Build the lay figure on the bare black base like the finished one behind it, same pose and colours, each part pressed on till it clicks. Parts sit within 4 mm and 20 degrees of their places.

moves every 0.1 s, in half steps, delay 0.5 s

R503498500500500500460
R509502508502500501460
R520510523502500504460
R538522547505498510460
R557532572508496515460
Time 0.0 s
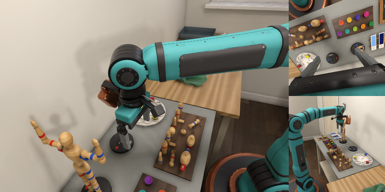C539 R487607336500600500452500412110

R574542592510496519479
R583546605511496523500
R589548611514494526500
R591548615515494529500
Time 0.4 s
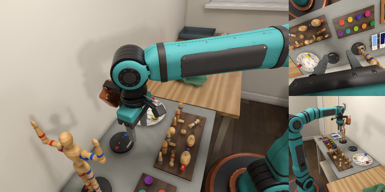C539 R488608338499600501452500412048

R592548616516494530500
R592548616516494530500
R592546616518494531500
R591546615518494534500
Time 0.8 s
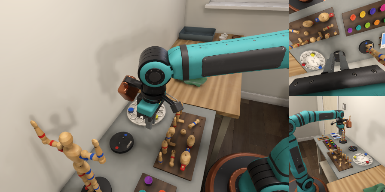C539 R498615352489599505454499411016

R587548614518494534500
R581550611518494534500
R572554606516494533500
R560558598515494532500
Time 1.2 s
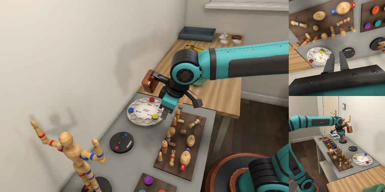C539 R514624372471595512458499409016

R544558584515496529500
R522552562513498522500
R508540539510498516500
R500524521
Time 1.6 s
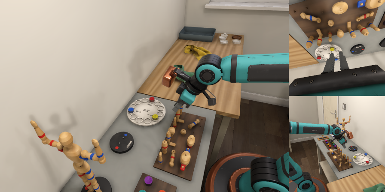C539 R525631387456588518461499408016

R499512510
hold
hold
hold
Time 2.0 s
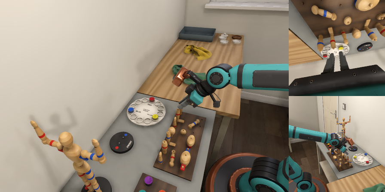C539 R531640399443579522464500407016

hold
hold
R501498498
R501496498
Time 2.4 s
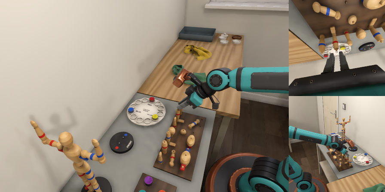C539 R531642401441577523464500407016

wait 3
R497508500
R493516502
R489522504
R489522504
R492514503
R496508502
hold
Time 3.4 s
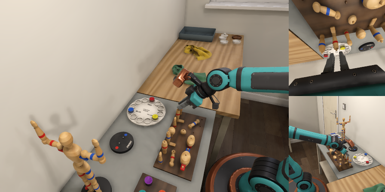C539 R531642401441577523464500407016

hold
R501498498500500500484
hold
hold
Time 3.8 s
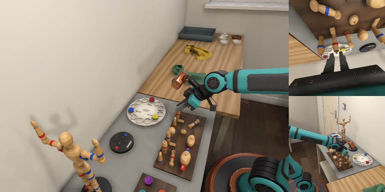C539 R529645402441577523464500407016

R500498500
R500496500
R500482500
R494466500
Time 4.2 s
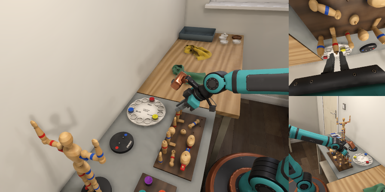C539 R529646402441577523464500407005

R477448501
R452436503
R422432501
R400436492
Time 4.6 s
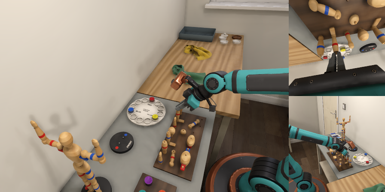C539 R528646402441577523464500407004

R388452473
R385470452
R385488431
R387498416499502502500
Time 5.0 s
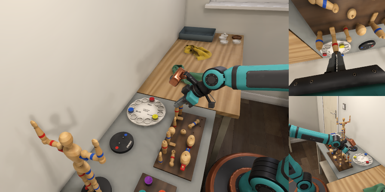C539 R524638402441577523464500407004

R385502412
R384504411499502502500
R378502414499502502500
R374504419
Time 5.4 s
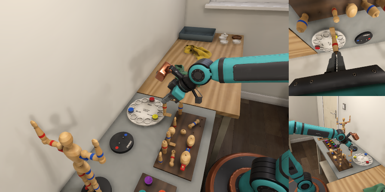C539 R507631398441578523464500407004

R372506424500502500500
R372512433502502501500
R384520444
R402530457500502503500
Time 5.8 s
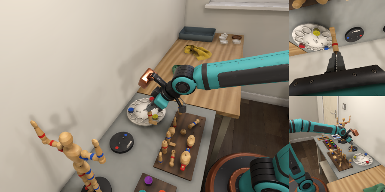C539 R492632387442578524463500407004

R433536470
R459536483
R481526491
hold
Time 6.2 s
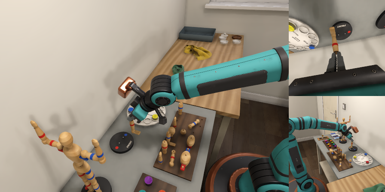C539 R470633374442578525461501408004

hold
hold
hold
hold
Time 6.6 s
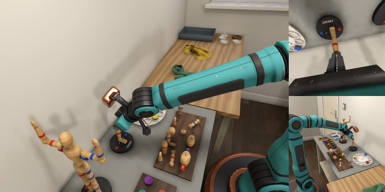C539 R458639369442577525461500408004

hold
R503498503
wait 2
R503496500
R503496500
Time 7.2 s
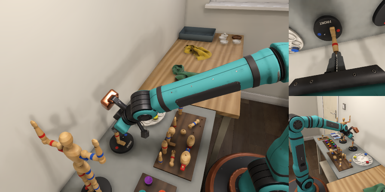C539 R458640369442577525461500408004

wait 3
R501500498500496500500
R501502498500494500500
R501506498500494500500
R501510498
R503512500
R503512500
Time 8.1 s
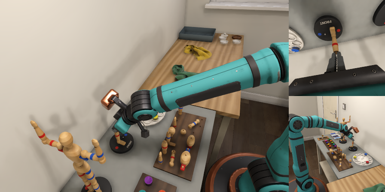C539 R458640369442577525461500408004

R503512500
R503512500
R503512500
R503514500
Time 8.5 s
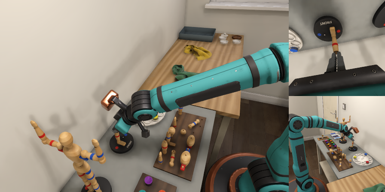C539 R458642369441577523463500407004

R500518500
R500522500
hold
hold
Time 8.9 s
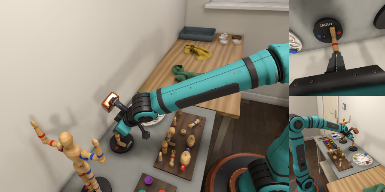C539 R458643369441577523463500407004

R500498500498500499500
hold
hold
hold
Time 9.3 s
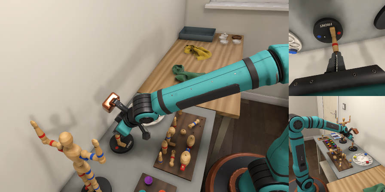C539 R458644369440576524463500407004

R503498500500500500500
hold
R503498500500500500512
hold
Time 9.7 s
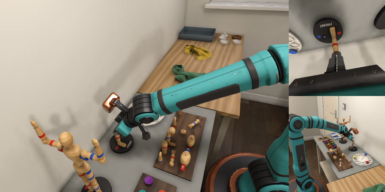C539 R458644369440577523463500407004

R507492498
R514478496
R531462492
R549452490
R576450490500498500500
R603454489500494500500
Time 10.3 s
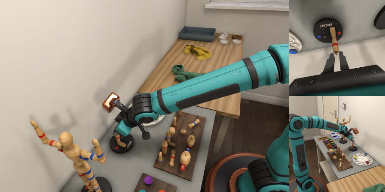C539 R458644369441577523463500407016

R624462492500490500500
R636468494500488500500
R641478497498486499500
R643486498498484499500
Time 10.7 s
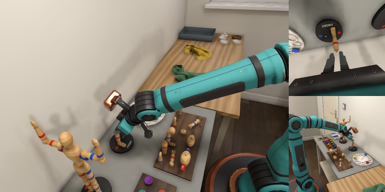C539 R463639368441577523463500407016

R644494499498482499500
R643506501500482500500
R630520500500482500500
R609536500501482498500
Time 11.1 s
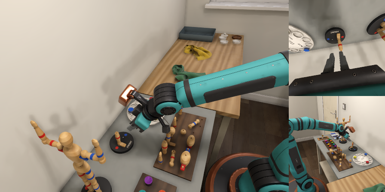C539 R481633367439577521468500405016

R579546501501484498500
R547546501500488497500
R521538500
R507524501
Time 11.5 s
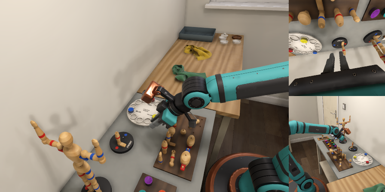C539 R500633367438577515476500403016

R500512500500498500500
hold
hold
hold
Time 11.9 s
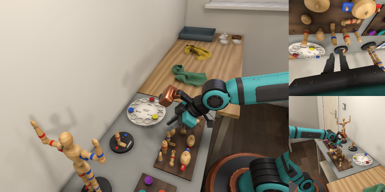C539 R515640367437577509485500401016

hold
hold
hold
R501500498
